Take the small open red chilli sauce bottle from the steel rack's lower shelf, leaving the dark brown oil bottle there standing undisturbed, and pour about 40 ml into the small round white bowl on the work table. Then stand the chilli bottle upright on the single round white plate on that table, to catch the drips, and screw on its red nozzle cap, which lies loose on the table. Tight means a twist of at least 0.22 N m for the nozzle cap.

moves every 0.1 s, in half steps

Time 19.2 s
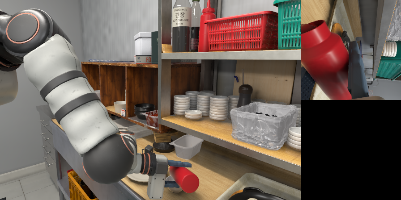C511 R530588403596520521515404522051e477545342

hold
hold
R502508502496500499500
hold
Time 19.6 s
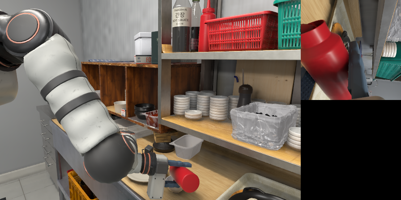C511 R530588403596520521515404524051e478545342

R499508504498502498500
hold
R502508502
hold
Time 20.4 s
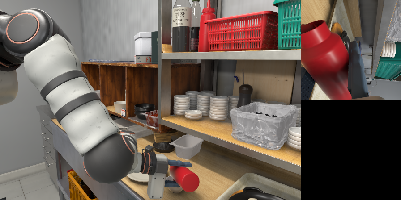C511 R530588403596520520515404524051e478545343

hold
hold
hold
hold
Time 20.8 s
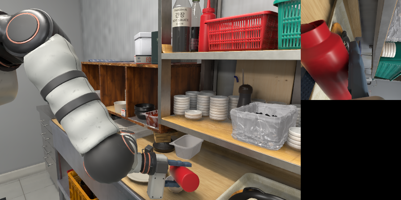C511 R530588403596520520515404524051e478545343

hold
hold
hold
hold
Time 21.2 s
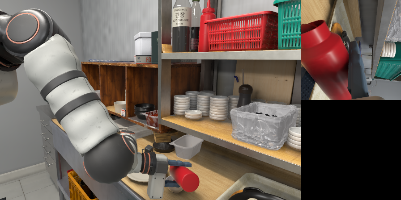C511 R530588403596520520515404524051e478545343

hold
hold
hold
hold
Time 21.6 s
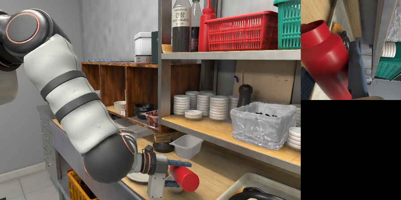C511 R530588403596520520515404524051e478545343

hold
hold
hold
hold
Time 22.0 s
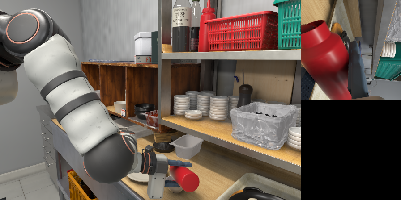C511 R530588403596520520515404524051e478545343

hold
hold
hold
hold
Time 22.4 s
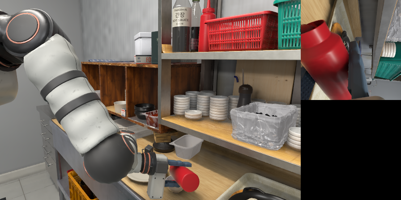C511 R530588403596520520515404524051e478545343

hold
hold
hold
hold
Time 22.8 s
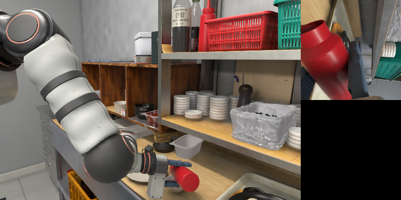C511 R530588403596520520515404524051e478545343

hold
hold
hold
hold
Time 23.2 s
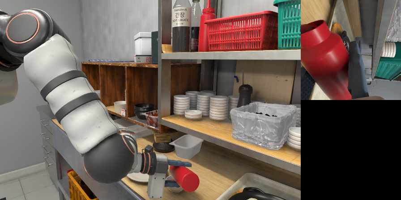C511 R530588403596520520515404524051e478545343

hold
hold
hold
hold
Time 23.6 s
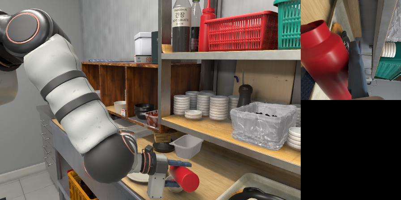C511 R530588403596520520515404524051e478545343

hold
hold
hold
hold
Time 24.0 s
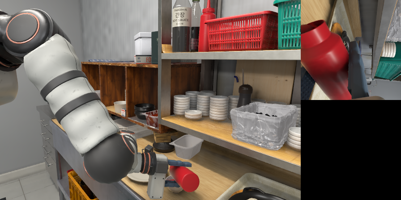C511 R530588403596520520515404524051e478545343

R501512496516500503500
R502516492533500507500
R504516489545502510500
R505518485550502513500
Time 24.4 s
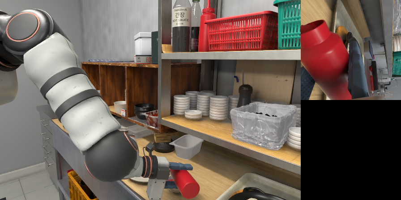C511 R530590401595520526521402497051e479542340

R505516487546500512500
R502514490537500508500
R501512496520502504500
R500510500506502501500
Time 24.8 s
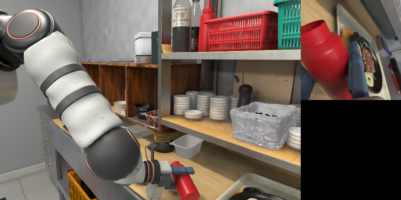C511 R531590399593519530527407475051e480540338

R500510502
hold
R500510502
hold
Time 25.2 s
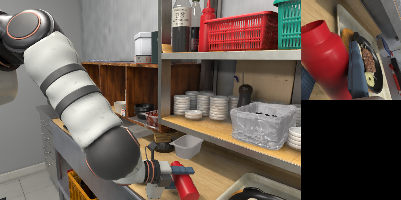C511 R531591399593519530527407475051e480540338

hold
hold
hold
hold
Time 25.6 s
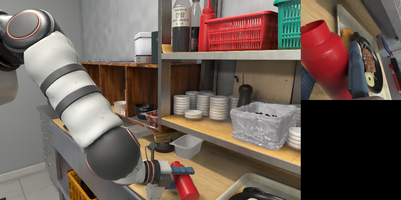C511 R531591399593519530527407475051e480540338

hold
hold
hold
hold
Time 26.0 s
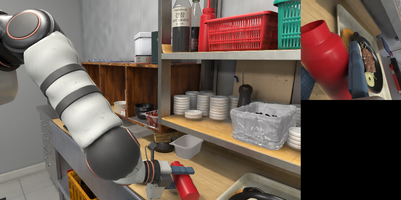C511 R531591399593519530527407475051e480540338

R498508502500500498500
R492506507508500500500
R483502511516502503500
R471494518529502508500
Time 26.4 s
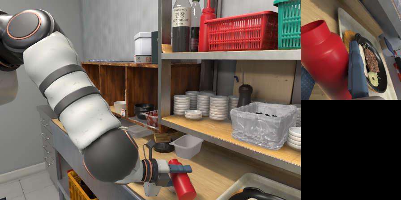C511 R528589400593519532530411466051e480540337

R460488524541502511500
R455484527545502510500
R452484531547500510500
R454490535549500511500
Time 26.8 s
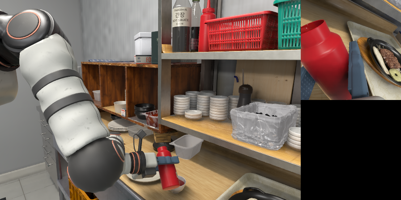C511 R518584407591515538537432437051e474544336

R459496540547502510500
R462508553545502510500
R465520566545500510500
R467526575545500510500
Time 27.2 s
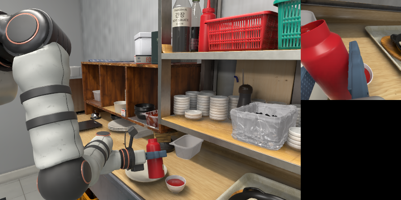C511 R510584420590508542542463417051e458554341

R469530577545500510500
R470532573543500511500
R473534568539500510500
R483540552529500508500
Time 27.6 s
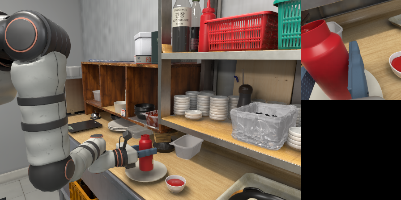C511 R502589436590501544544494410051e444560358

R491548533517500506500
R497548514508502502500
R502542502
R502534500
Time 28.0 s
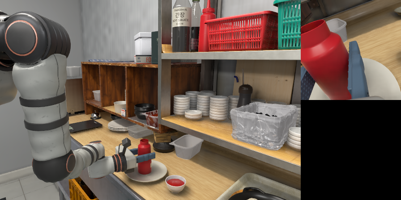C511 R502595439590500543543500410051e442561366

R502526500
R500522500498500502500
hold
hold
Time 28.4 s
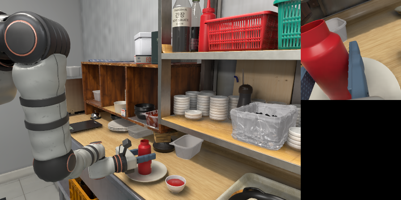C511 R502595439590500544544501410051e442561366

hold
hold
hold
hold
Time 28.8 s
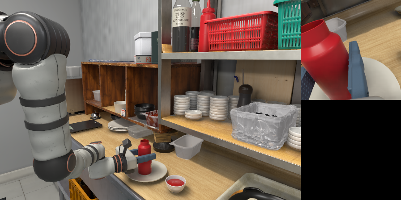C511 R502596439590500544544501410051e442561366

hold
R500520502496500499524
hold
R500518502
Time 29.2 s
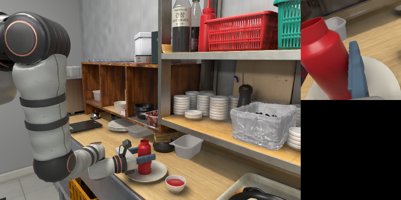C511 R502596439590501544544500410076e442561366

hold
R500512500
R499504496
R495488493500502500500
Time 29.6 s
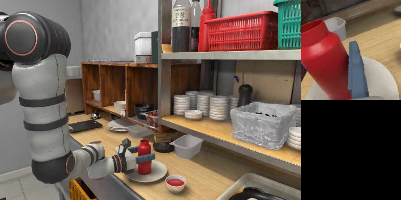C511 R501595438590501544544499410076e442561365

R485464486502502498500
R470442485
R462428496500498500500
R459424512498494502500
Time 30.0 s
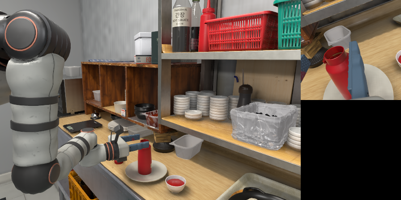C511 R494579435589502545545500411076e437560356

R459428538498490502500
R463438557497486503500
R472456553497488503500
R484474537498492502500
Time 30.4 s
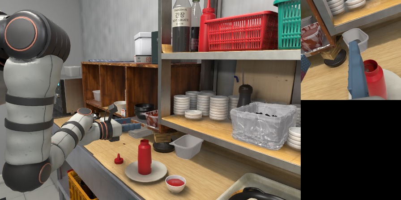C511 R487565445585505553553500415076e432560357

R493492521500496500500
hold
hold
hold
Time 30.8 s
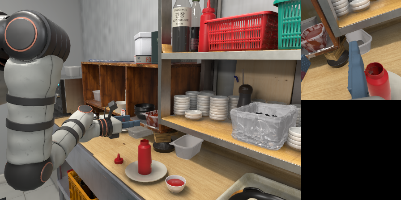C511 R487564446584505554554500416076e433560358

hold
R498508510499498496500
R494498519496494489500
R491490531492488478500
